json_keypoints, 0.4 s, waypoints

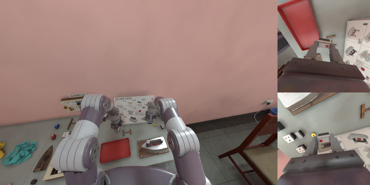R 542 -95 134, 0 0 -100, -1 100 0, 42. L 438 188 172, 0 0 -100, 98 -19 0, 42. Base. Camera 29 2 910, 77 2 -64, 2 -100 0
{"right": {"points": [541.9, -94.7, 254.1, 542.5, -125.5, 134.1, 541.6, -63.8, 134.1]}, "left": {"points": [437.5, 187.7, 291.7, 468.0, 181.9, 171.8, 407.5, 193.7, 171.7]}, "base": [0.0, 0.0, 0.000]}

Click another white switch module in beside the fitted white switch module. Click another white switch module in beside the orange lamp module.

{"right": {"points": [542.8, -97.8, 253.3, 543.3, -123.3, 133.3, 542.6, -71.6, 133.4]}, "left": {"points": [438.4, 184.4, 292.0, 463.9, 179.8, 172.0, 413.2, 189.8, 172.0]}, "base": [-8.1, 15.1, 0.045]}
